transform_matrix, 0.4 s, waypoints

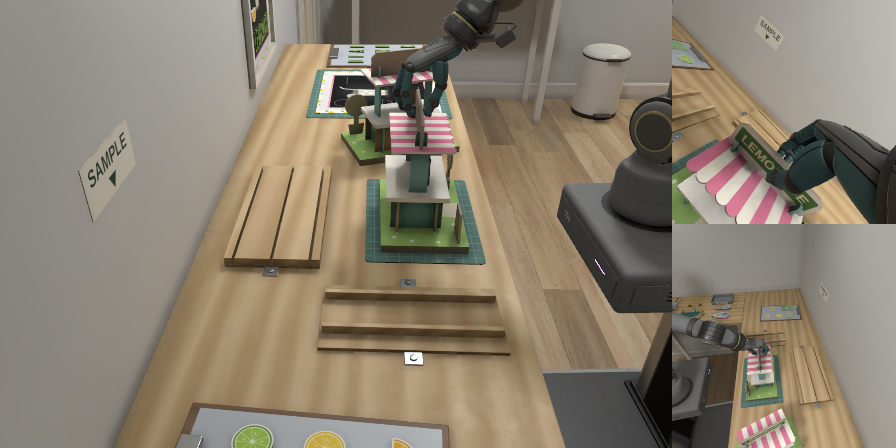R 471 -3 1022, 7 13 -99, 100 5 8, 15, tips 13 26 104, 17 53 106, 3 53 105. Base. Camera 609 879 1385, 0 -84 -55, -100 1 -1
matrix: -0.058 0.996 0.074 0.471 0.990 0.048 0.130 -0.003 0.126 0.081 -0.989 1.022; gripper: 0.015; thumb: 0.013 0.026 0.104; index: 0.017 0.053 0.106; middle: 0.003 0.053 0.105
base: 0.000 0.000 0.000

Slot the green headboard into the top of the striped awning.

matrix: -0.056 0.996 0.064 0.451 0.991 0.048 0.123 -0.007 0.119 0.071 -0.990 1.071; gripper: 0.025; thumb: 0.013 0.018 0.104; index: 0.017 0.060 0.106; middle: 0.004 0.060 0.105
